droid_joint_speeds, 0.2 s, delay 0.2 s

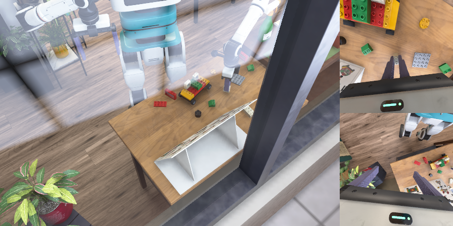R joints 98 51 -66 113 -72 115 -112, 377 -227 372, 0 0 -100, 0 100 0, 128. L joints 84 65 -115 109 -104 63 -73, 386 331 36, 0 1 -100, -86 52 1, 15. Torso joints 397. Base. Camera 1348 -73 1215, -59 6 -81, 17 98 -5

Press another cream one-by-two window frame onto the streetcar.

[-0.01, 0.01, 0.00, 0.02, 0.00, -0.01, 0.00, 0.00, 0.30, -0.06, 0.07, 0.34, 0.19, 0.27, 1.77, 0.94, 0.004, 0.000, 0.000, 0.00]
